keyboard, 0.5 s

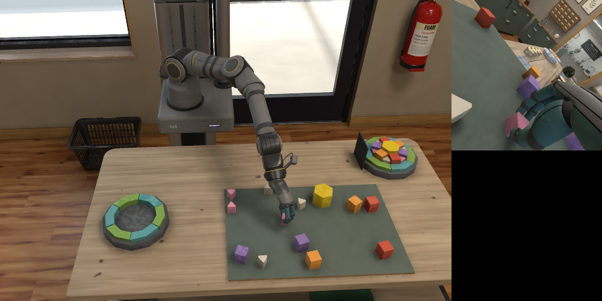R 165 937 782, 4 99 -13, 26 -14 -96, 18, tips 12 22 104, 21 52 105, 6 53 105. Base. Camera 974, -1 66 76, 100 1 0

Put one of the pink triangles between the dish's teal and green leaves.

> a71 r32 s5 q4 x15
